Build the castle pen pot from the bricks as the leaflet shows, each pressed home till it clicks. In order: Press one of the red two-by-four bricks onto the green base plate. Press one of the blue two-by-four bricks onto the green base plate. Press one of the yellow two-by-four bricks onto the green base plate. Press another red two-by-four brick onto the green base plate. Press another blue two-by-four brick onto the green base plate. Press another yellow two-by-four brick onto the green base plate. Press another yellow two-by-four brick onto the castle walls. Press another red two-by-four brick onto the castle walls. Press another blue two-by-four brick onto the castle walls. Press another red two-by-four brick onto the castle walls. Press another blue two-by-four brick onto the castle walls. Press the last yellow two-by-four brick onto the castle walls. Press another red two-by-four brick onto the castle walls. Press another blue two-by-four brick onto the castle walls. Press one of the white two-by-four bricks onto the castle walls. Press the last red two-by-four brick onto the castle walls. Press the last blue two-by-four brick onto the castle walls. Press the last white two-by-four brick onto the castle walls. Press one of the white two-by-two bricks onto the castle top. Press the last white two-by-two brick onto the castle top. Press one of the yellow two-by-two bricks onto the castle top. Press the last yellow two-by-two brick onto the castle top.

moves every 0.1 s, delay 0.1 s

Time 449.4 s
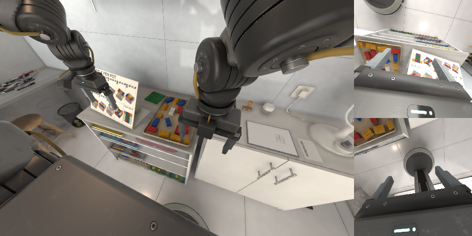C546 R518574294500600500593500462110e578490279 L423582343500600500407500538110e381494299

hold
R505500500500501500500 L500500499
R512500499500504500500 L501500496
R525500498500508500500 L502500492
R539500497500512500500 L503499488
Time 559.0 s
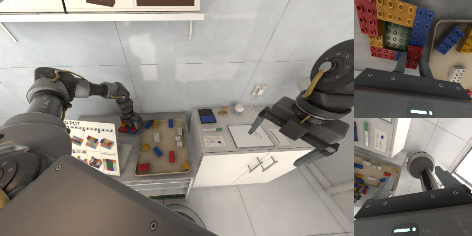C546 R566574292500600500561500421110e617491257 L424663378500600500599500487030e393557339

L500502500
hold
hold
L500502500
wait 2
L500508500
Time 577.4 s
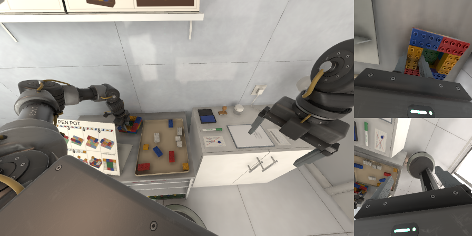C546 R566574292500600500561500421110e616491258 L411664377500600501512499599030e383563332

L500508499
L500502499
L500501499
hold
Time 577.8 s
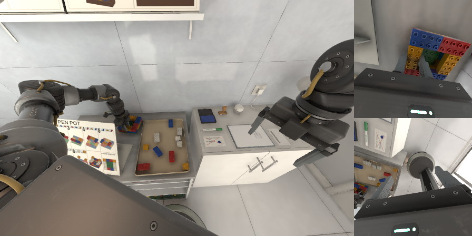C546 R566574292500600500561500421110e617491257 L411664376500600501512499599030e383563331

hold
hold
hold
L500501500499500500512
hold
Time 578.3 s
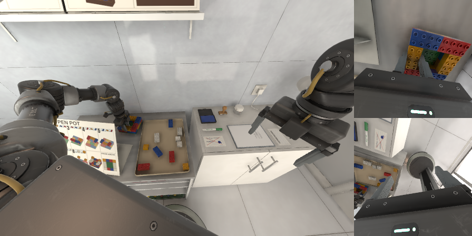C546 R566574292500600500561500421110e617490257 L411664376500600501512499599030e383563331

hold
hold
L500498500
L500489500
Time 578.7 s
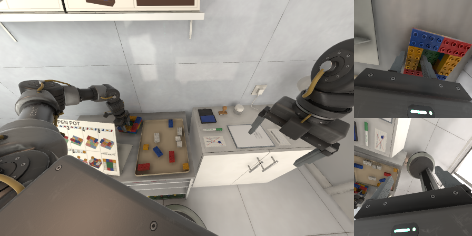C546 R566574292500600500561500421110e617490257 L411664375500600500512500599042e383563331

L502480500
L508480499500499500500
L517486498500498500500
L536492498500498500500
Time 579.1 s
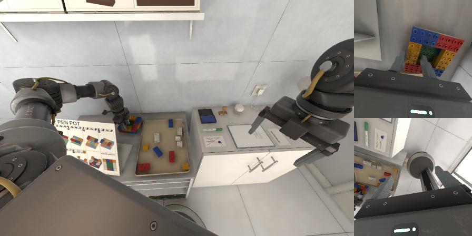C546 R566574292500600500561500421110e617490257 L413658376500600500512500599042e382561331

L554498495500497500500
L564500490500496500500e534502523
L565500485499496500500
L563499477500496500500
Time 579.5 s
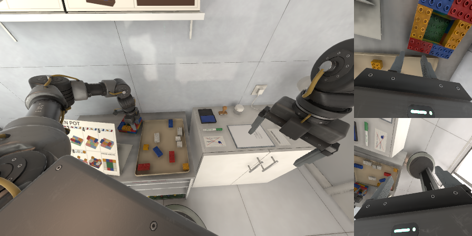C546 R566574292500600500561500421110e617490257 L433656373500600500507500600042e392561338

L557500468500496500500
L547500457500496500500e525504511
L535500446500495500500e520497509
L518500439499495499500e511498504
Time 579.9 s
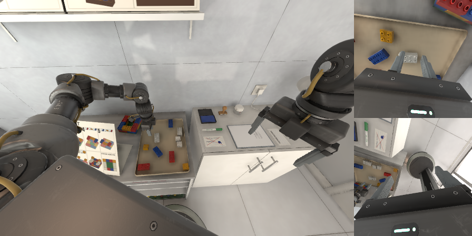C546 R566574292500600500561500421110e617491257 L458656360500600501501499600042e405563345

L504500434499496499500e506496502
L490500433499496500500e500497501
L481501437499496500500e497505498
L478504443499496500500e496510498
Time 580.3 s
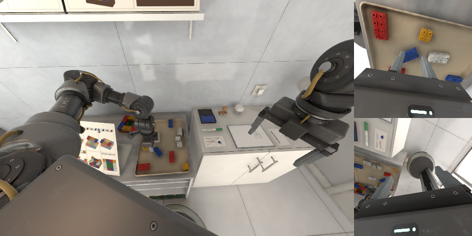C546 R566574292500600500561500421110e617491257 L462656333500600501495499600042e409562347

L479508453499496500500e501509499
L485512470e502508500
L491515484
L497512494
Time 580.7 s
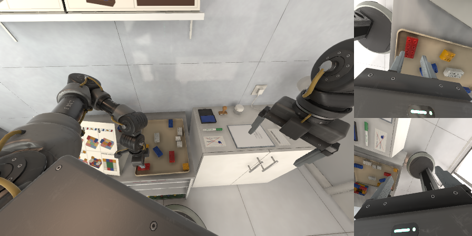C546 R566574292500600500561500421110e617490257 L454659313500600500490500599042e409566346

L499507498500500500500
hold
hold
hold
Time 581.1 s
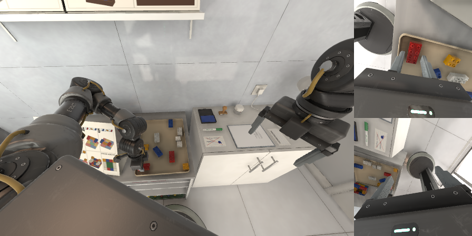C546 R566574292500600500561500421110e617490257 L453662311500600500490500599042e409569345

L500503501
L500507500
L500511500
L500513500
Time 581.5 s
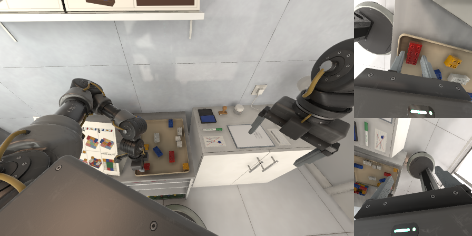C546 R566574292500600500561500421110e617490257 L453664311500600500490500599042e408570345

L500512500
L500508499
hold
L500501500
